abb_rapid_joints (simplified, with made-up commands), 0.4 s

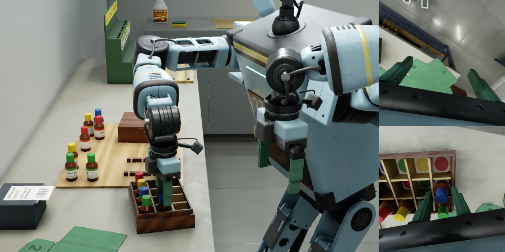R joints 115 1 -107 87 96 -74 82, 438 63 83, 1 -1 -100, -3 100 -1, 37. L joints 30 126 -3 127 124 -76 29, 313 399 283, 0 0 -100, 0 100 0, 110. Torso joints 463. Base. Camera 818 1233 761, -33 -87 -37, -93 36 0
T_ROB_R: MoveAbsJ [114.8,0.7,-106.8,86.6,95.9,-74.0,82.5], v10, fine, tool0;
T_ROB_R: g_MoveTo 37.2;
T_ROB_L: MoveAbsJ [30.4,126.1,-3.4,127.5,124.2,-76.2,28.6], v10, fine, tool0;
T_ROB_L: g_MoveTo 110.0;
Set_torso [462.6];
Set_base [0.0,0.0,0.0];

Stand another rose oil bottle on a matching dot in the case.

T_ROB_R: MoveAbsJ [118.6,3.7,-104.4,89.3,99.2,-76.9,81.5], v150, fine, tool0;
T_ROB_R: g_MoveTo 45.2;
T_ROB_L: MoveAbsJ [30.0,126.1,-3.3,127.5,124.1,-76.1,28.7], v10, fine, tool0;
Set_torso [463.6];
Set_base [0.0,-0.1,0.0];
